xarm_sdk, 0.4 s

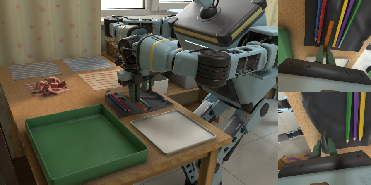R 356 -112 17, 0 2 -100, 100 -2 0, 22. L 507 27 57, -10 6 -99, -99 6 10, 10. Base. Camera 1028 847 506, -50 -77 -40, -85 53 5
right.set_servo_cartesian([355.7, -111.6, 17.0, -179.8, -0.9, 89.1])
right.set_gripper_position(169)
left.set_servo_cartesian([507.5, 26.8, 56.7, 174.1, 3.0, -94.0])
left.set_gripper_position(74)
base.move(0.0, 0.0, 0.0)

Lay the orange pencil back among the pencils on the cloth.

right.set_servo_cartesian([349.3, -111.3, 19.0, -179.8, -0.9, 89.1])
right.set_gripper_position(324)
left.set_servo_cartesian([506.1, 70.9, 76.9, 177.3, 1.6, -92.1])
left.set_gripper_position(57)
base.move(-0.1, 0.1, 0.0)
